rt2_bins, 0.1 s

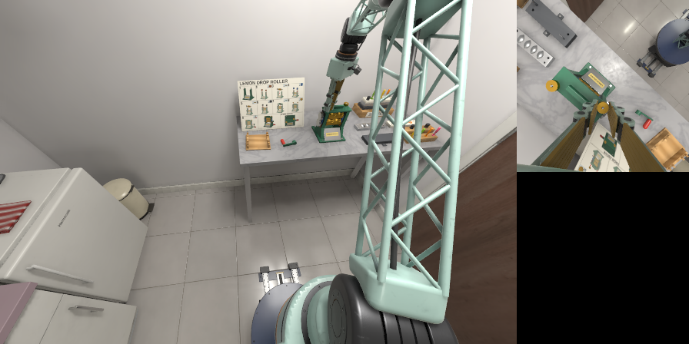R 935 -303 213, 0 0 -100, -57 82 0, 26. Base. Camera 57 201 741, 64 -8 -76, -12 -99 0

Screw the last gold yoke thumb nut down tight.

0 128 128 128 128 128 128 195 128 128 128
